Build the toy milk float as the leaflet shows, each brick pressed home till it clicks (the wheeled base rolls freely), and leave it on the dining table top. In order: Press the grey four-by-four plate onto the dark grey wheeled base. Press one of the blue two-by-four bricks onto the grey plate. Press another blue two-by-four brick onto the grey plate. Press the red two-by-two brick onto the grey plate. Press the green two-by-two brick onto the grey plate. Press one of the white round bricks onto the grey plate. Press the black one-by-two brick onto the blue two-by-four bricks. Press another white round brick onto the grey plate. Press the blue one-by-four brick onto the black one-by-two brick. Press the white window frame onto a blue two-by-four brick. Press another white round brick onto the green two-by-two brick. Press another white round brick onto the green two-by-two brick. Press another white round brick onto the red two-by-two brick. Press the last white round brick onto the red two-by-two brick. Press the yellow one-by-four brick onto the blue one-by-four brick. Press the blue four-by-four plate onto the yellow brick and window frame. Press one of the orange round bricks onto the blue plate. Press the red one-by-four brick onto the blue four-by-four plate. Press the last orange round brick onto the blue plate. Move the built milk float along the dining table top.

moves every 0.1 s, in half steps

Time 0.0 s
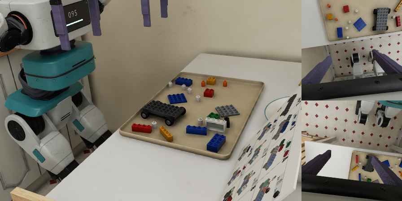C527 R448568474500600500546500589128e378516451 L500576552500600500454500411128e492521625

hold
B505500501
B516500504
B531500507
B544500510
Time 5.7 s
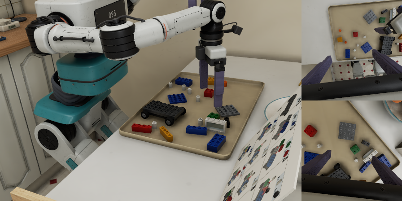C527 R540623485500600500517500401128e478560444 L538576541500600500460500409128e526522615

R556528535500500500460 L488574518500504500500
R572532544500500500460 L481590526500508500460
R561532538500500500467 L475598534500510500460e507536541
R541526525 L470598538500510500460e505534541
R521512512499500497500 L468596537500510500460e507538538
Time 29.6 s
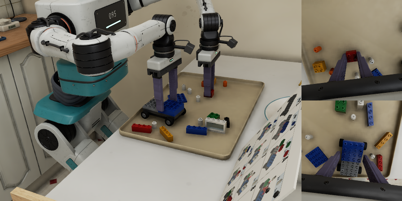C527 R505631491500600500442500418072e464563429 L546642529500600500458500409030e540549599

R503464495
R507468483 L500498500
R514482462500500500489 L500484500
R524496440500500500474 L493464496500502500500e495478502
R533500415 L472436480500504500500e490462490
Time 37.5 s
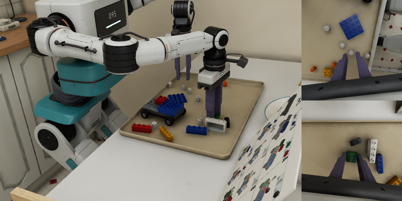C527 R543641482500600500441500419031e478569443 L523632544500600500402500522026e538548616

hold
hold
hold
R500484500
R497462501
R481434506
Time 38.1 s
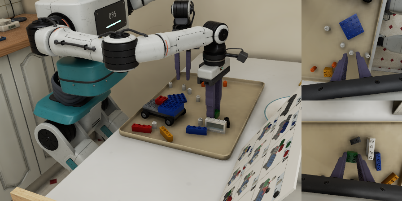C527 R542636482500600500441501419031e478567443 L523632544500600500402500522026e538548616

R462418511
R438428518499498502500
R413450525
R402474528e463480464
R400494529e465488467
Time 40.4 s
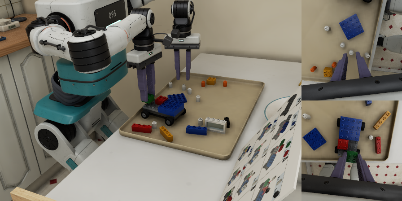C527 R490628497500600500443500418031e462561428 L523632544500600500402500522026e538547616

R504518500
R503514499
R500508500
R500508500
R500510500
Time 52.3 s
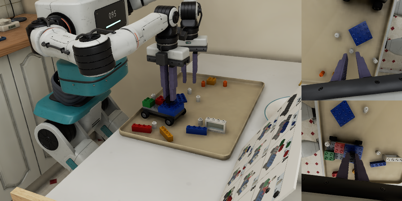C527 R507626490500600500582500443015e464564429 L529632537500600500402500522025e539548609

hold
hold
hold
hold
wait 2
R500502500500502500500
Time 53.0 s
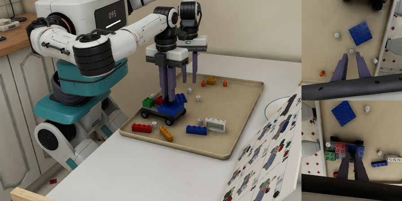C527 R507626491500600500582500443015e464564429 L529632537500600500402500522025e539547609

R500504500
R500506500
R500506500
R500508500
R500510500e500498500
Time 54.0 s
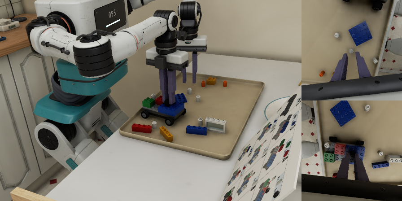C527 R507629491500600500582500442015e464564429 L529632537500600500402500522025e539547609

hold
R500504500 L500528500
R500500500 L500554500
L500548500
L500526500
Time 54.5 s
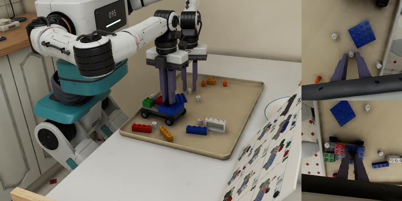C527 R507629491500600500582500442015e464564429 L529640536500600500402500522025e540552608

L500510500
hold
hold
R500500500500500500510 L500500500500500500475
hold
hold
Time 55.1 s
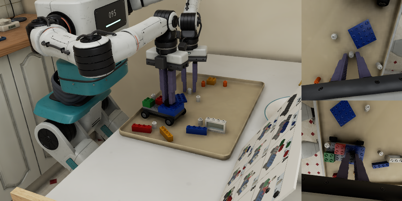C527 R507629491500600500582500442018e464564429 L529642536500600500402500522019e540552607

hold
hold
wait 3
R500482500
R500466500500500500503 L500496500
R502462496 L500482500
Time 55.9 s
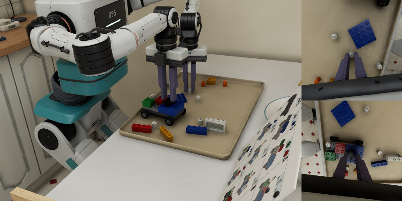C527 R507626491500600500582500442025e464563429 L529642536500600500402500522014e540552607

R508468490500496500522 L497464496500498500500
R520482472500490500500 L488438484500488500500
R534496450500484500533 L478418470500476500500e488452475
R546500436500478500500 L463420448502462501500e485444448
R552504430500476500506 L448436428502448501500
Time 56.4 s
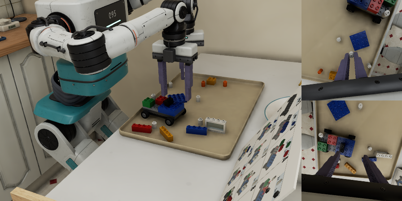C527 R514620481500600500588500453072e462562428 L524624530500600500400500504014e538542602

R551522428500474500500 L441464417500440500500
R549542431498476499500 L436490413500434500500
R539542446498482499500 L434500409497432501500e469480399
R526528464498488499500 L435500410497434501500e462480404
R513514484499494497500 L439500416497438501500e458488411
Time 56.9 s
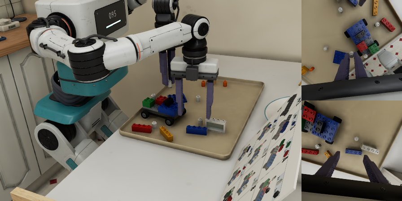C527 R526628464499600500595501470074e461566427 L506619505500600501417501445014e530535574

L444504424497442501500e458494422
L458518440497456501500
L472532460497470501500
R500500500 L488534480498484499500
L497526494
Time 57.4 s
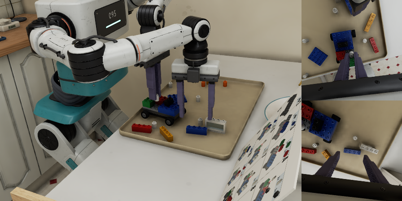C527 R526629464500600500596500471074e461566427 L496624492500600500441500419014e522536558

L499514497
R500500500 L500504500499500502500
L502500501
hold
hold
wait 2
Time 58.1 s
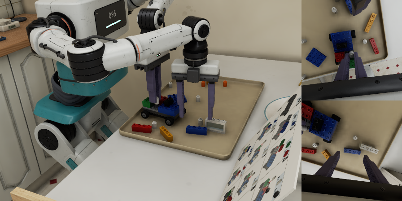C527 R526629464500600500596500471074e461566427 L496627491500600500442500418014e522537558

L499504502
L499508502
L499510502
L500512500
L501512498
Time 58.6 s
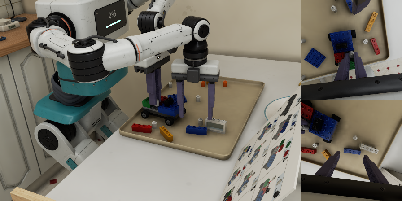C527 R526629464500600500596500471074e461566427 L496629491500600500442500418014e523539558

L501510498
L501506498
L500504500
L500508500
L500510500
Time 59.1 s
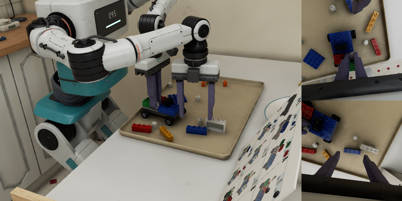C527 R526629464500600500596500471074e461566427 L496631491500600500442500418014e523540557

L500510500
L500512500
hold
L499508502
hold
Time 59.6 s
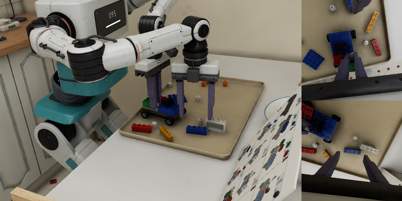C527 R526629464500600500596500471074e461566427 L496632491500600500442500418014e523540557

hold
R504524502 L500504500
R504548505500502500500 L500500500
R504550505
R502538501
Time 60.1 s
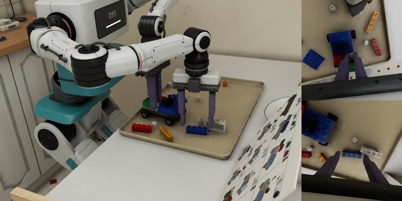C527 R527638465500600500595500470074e462570427 L496632491500600500442500418014e523540557

R500528500500500500500
R500520500
R500510500
hold
hold
R502500501500500500477 L500500500500500500510
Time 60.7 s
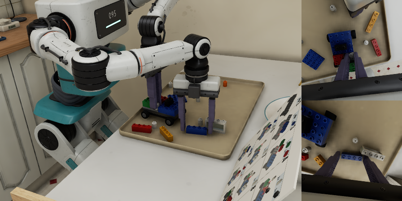C527 R527641465500600500595500470074e462572427 L496632491500600500442500418014e523540557

L500500500500500500507
R500500500
hold
hold
hold
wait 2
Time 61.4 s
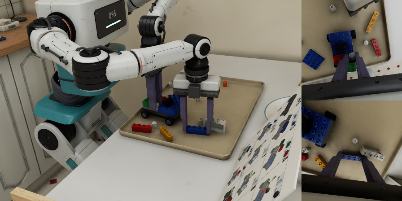C527 R527641465500600500595500470063e462572427 L496632491500600500442500418021e523540557

L500482500e495486502
L499466502
L503462504500502500500
R500496500 L509468512500508500500
R500482500 L530482537500522500500
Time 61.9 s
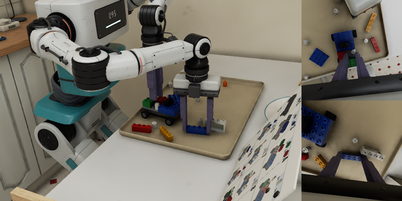C527 R527641465500600500595500470063e462572427 L497624493500600500438500422021e523536560

R499464502 L550494562500536500503
R498438504500496500500e500464500 L565498581500546500500e544500586
R492416510500486500500 L572500590500554500505e540502597
R474414531499460502500 L574500593501556498500
R457430554499434502500 L575502596503554499500
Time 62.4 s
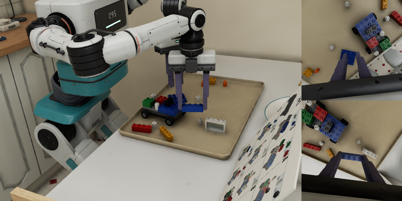C527 R524623468500600500599500485063e461563427 L514624514500600499411500454026e534537585

R445460568499414502500 L574500593503554499500
R439488574501404503500 L571502587503552499500e511516597
R435504576501400503500 L556510567503540499500
R439510574502404501500 L537516545503526499500
R453516556502428501500 L517512523503514499500
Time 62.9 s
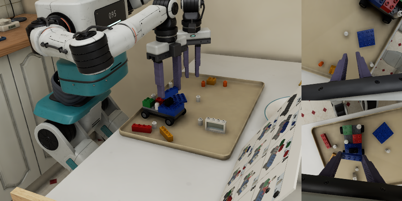C527 R506619489501600499569500572063e463562428 L531626535500600500400500495026e538543608

R468520537501454503500
R485514519501476503500 L500500500500500500500
hold
hold
hold
hold
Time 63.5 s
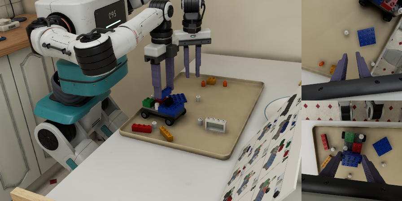C527 R504622493500600500557500582063e465564430 L532626536500600500400500496026e538543609

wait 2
R498504499
R497508501
R499512502
R500514500
R501516498
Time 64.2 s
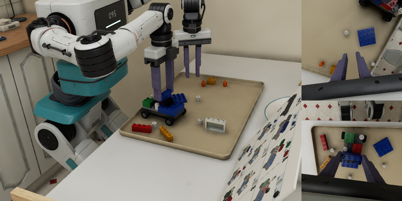C527 R503624493499600500557501582063e465565430 L532626536500600500400500496026e538543609

R501518498
R503514499
R502508501
R500510500
R498512499
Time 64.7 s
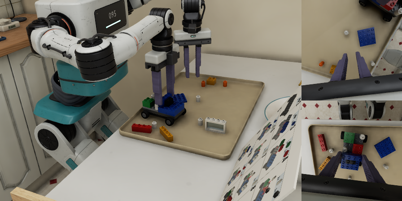C527 R504627493500600500557500582063e465567429 L532626536500600500400500496026e538543609

hold
R500506500
hold
hold
R497512501
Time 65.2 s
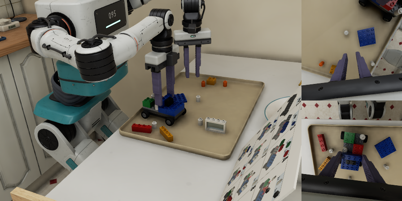C527 R504628493500600500557500582063e464567429 L531626536500600500400500496026e538543609

R497518501
R500518500
hold
L501502498
hold
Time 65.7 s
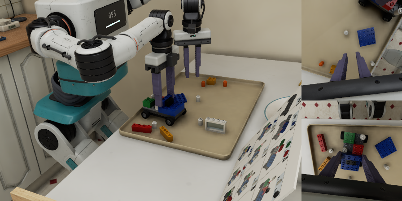C527 R504629493500600500557500582063e464567429 L531626536500600500400500496026e538543609

R497514501
R497508501
R497502501500500500510
R500500500500500500507
hold
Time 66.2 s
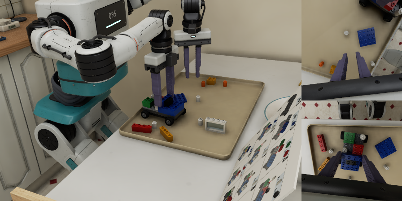C527 R504629493500600500557500582073e464567429 L531626536500600500400500496026e538544609

hold
R500496500
R500482500e498484499 Le500498500
R500468500
R504464497500504500500
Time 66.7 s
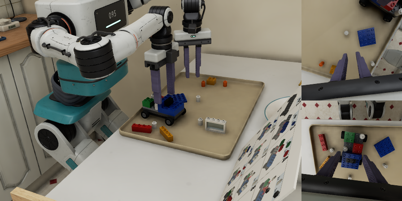C527 R504625493500600500557500582070e464565429 L532626535500600500400500496026e538543609

R511468492500512500500
R530480478500534500500
R552494463500558500503
R570500452500576500500
R577502447500584500505
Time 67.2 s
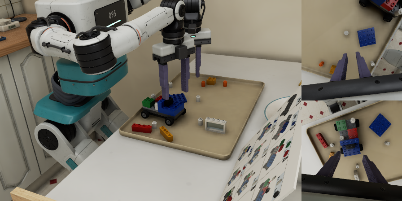C527 R512620487500600500581500559070e465562430 L531626535500600500400500496026e538543609

R581500444500586500500
R581504444499588497500
R581522444499586497500
R576542448498582499500
R559542459498564499500
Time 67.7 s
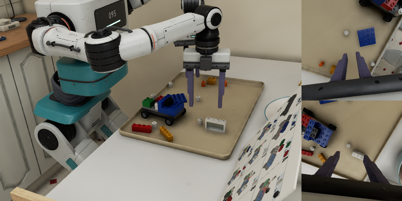C527 R536625470499600500596501472075e471564435 L531626535500600500400500496026e538543609

R539530474499542497500
R519514486497520496500
R506504497
hold
R500500500501500498500
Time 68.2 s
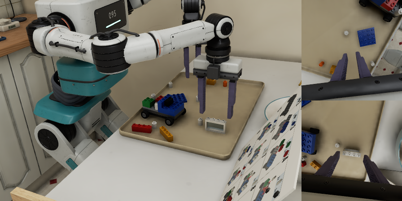C527 R542629466500600500589500454075e473566437 L531626535500600500400500496026e538543609

hold
hold
hold
R500540500
R500572500
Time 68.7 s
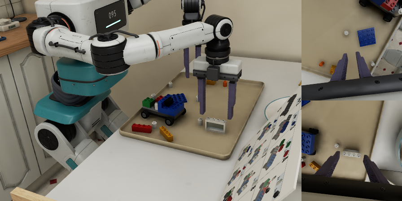C527 R542630466501600500588499453075e472568437 L531626536500600500400500496026e538543609

R500560500
R501528503
R500510500
R500504500
hold
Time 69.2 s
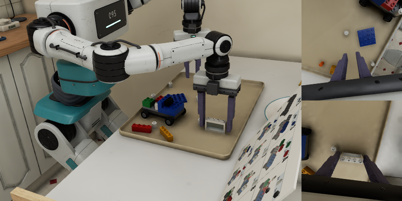C527 R542641466500600500588500453075e472572437 L531626535500600500400500496026e538543609

R500500500500500500476
hold
hold
hold
hold
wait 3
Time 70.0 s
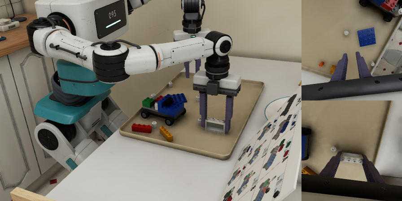C527 R542641466500600500588500453063e472572437 L531626535500600500400500496026e538543609

R500482500
R499462502500496500500
R488436509500482500500
R474418518499464502500e492454493
R457432529499438502500 Le500500500
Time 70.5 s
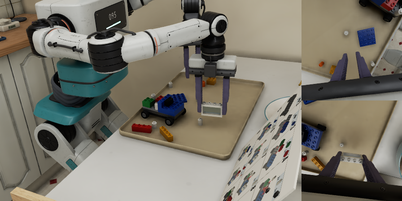C527 R538626469501600499596499473063e471565436 L531627536500600500400500496026e538544609

R441462541501414503500
R434484546502404501500
R434498546501402503500
R434502546501402503500
R437506545501406503500
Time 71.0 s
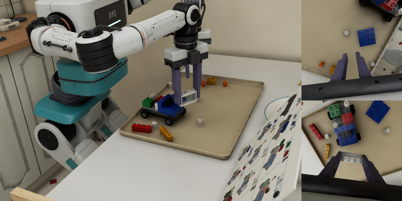C527 R520623482501600500579500561063e466562431 L531626536500600500400500496026e538543609

R449514534499428502500
R467520523499454502500
R484514512502476501500
hold
hold
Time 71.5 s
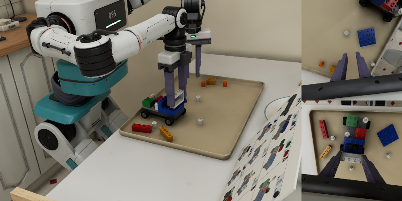C527 R514626486500600500557500582063e464564429 L531626535500600500400500496026e538543609

hold
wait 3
R500502500
R497504501
R497506501
R500506500
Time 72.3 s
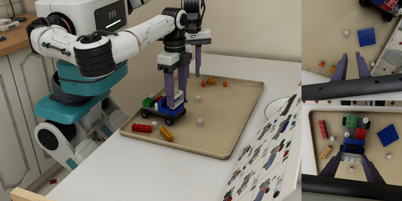C527 R513627486500600500557500582063e464565429 L531626535500600500400500496026e538543609

R500506500
R500506500
hold
hold
R500514500
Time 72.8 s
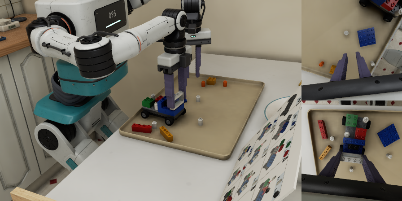C527 R513627486500600500557500582063e464565429 L531626536500600500400500496026e538543609

R500522500
R500520500
hold
hold
hold
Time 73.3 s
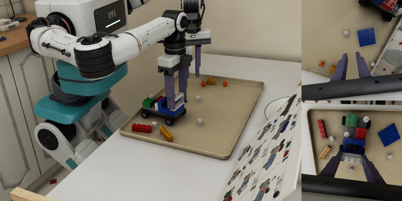C527 R514628486500600500557500582063e464566429 L531626536500600500400500496026e538543609

R497510501
R497502501500500500510
R500500500500500500509
hold
hold
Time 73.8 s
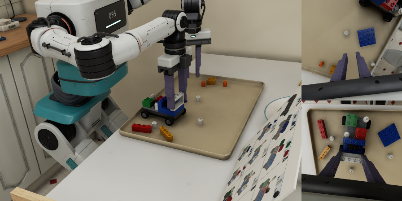C527 R513628486500600500557500582063e464566429 L531626536500600500400500496026e538543609

hold
hold
R500496500
R500482500
R500466500
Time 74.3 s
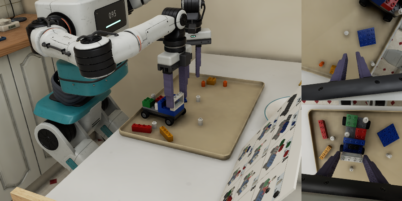C527 R513626486500600500557500582072e464565429 L532626535500600500400500496026e538543609

R500448500500502500500
R496438498499506502488
R489458496500520500500
R478488490500538500469
R467500484500558500500
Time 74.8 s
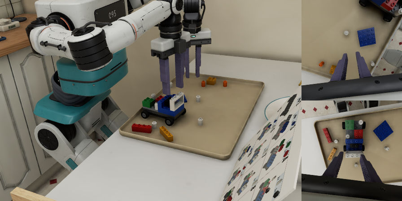C527 R511616485500600500570500572053e463560428 L531626536500600500400500496026e538543609

R461500483500570500473
R459500484502574501500
R458502481502576501500
R458500481499576502500
R461502483499572502500e463492480
